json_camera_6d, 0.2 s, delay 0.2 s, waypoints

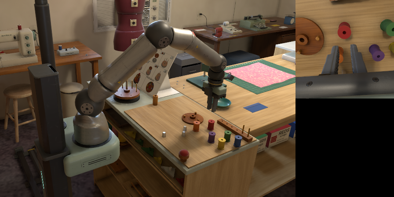R 301 45 1437, -3 90 44, 52 39 -76, 20. Base. Camera 786, 3 -90 -44
{"arm": {"position": [0.301, 0.045, 1.437], "rotation": [0.852, -0.207, 0.481, 0.523, 0.389, -0.758], "gripper": 0.020}, "base": [0.000, 0.000, 0.000]}

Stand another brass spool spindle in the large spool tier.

{"arm": {"position": [0.347, 0.056, 1.416], "rotation": [0.853, -0.207, 0.480, 0.521, 0.389, -0.759], "gripper": 0.020}, "base": [0.000, 0.000, 0.000]}
